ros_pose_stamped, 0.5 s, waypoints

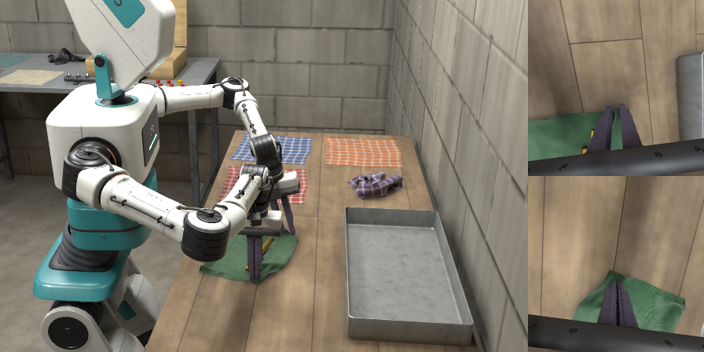R 399 -109 15, 0 0 -100, -100 9 0, 2. L 486 94 19, 26 -2 -97, 96 -9 26, 15. Base. Camera 432 -1441 876, -1 91 -41, 100 1 0
right_pose: {position: {x: 0.3991, y: -0.1092, z: 0.0153}, orientation: {x: 0.673, y: -0.740, z: 0.001, w: 0.000}}
right_gripper: {position: 0.0018}
left_pose: {position: {x: 0.4856, y: 0.0937, z: 0.0187}, orientation: {x: 0.732, y: 0.668, z: 0.089, w: 0.097}}
left_gripper: {position: 0.0150}
base: {forward: 0.0000, left: 0.0000, turn_left: 0.000}

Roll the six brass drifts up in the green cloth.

right_gripper: {position: 0.0000}
left_pose: {position: {x: 0.4866, y: 0.1013, z: 0.0196}, orientation: {x: 0.732, y: 0.668, z: 0.089, w: 0.097}}
base: {forward: -0.0001, left: 0.0000, turn_left: 0.000}
